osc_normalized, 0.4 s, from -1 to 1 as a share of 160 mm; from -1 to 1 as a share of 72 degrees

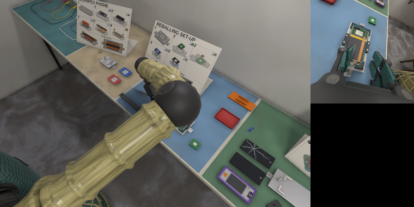R 725 -344 66, -28 -62 -73, -95 31 11, 54. Base. Camera 218 -550 856, 52 26 -81, 44 -90 -1

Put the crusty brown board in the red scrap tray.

[0.010, 0.004, -0.077, 0.001, 0.001, 0.006, 0.81, 0.000, 0.000, 0.000]
